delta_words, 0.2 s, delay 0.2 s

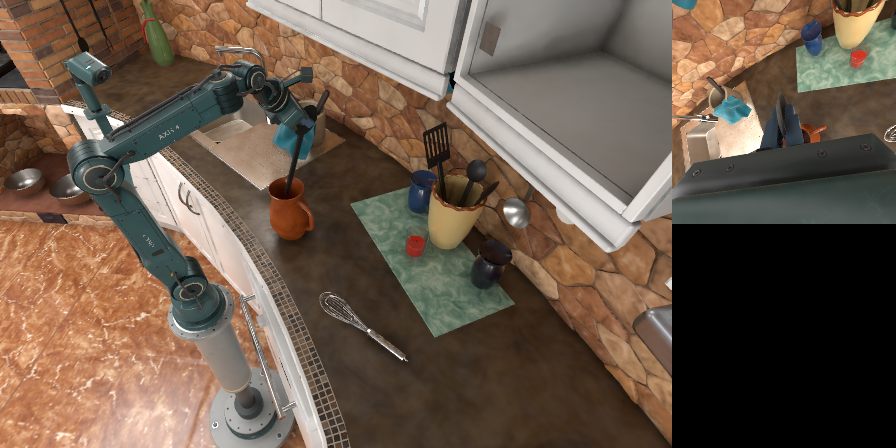R -70 485 802, 45 73 51, 51 26 -82, 6. Camera 921, 0 73 69, 100 0 0

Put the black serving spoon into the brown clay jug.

R left 65 down 77 away 46 tipnear 9 ccw 18 tipright 16 close 5
